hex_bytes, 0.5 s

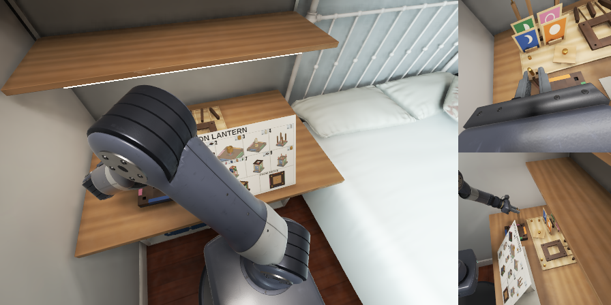R -359 559 399, -21 60 77, 97 1 26, 17. Base. Camera 735, 0 80 60, 100 0 0

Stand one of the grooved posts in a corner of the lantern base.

7B183C7C47C07CE806FF0800800800
